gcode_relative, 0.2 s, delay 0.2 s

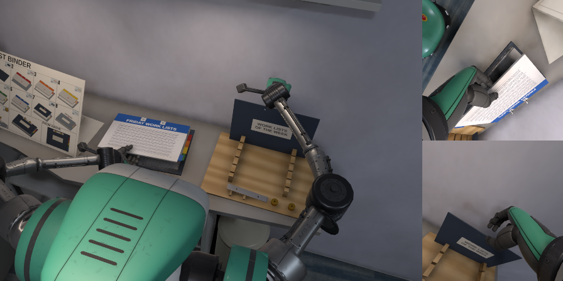R 713 -175 1132, 24 0 -97, 97 -1 24, 18, tips 15 30 124, 24 64 126, 7 63 125, -10 40 66, -21 39 59. L 533 278 920, 96 -11 -27, 26 -12 96, 0, tips 15 -39 124, 21 -53 126, 4 -52 125, -13 -50 122, -28 -50 110. Base. Camera -248 -171 2050, 62 12 -77, 25 -97 5

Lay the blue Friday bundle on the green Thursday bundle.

T1 G91 G1 X0.7 Y-2.3 Z0.1 A0.1 B-0.5 C-0.2 S18.1
T2 G91 G1 X0.0 Y0.0 Z0.0 A-0.2 B0.5 C-0.1 S0.0
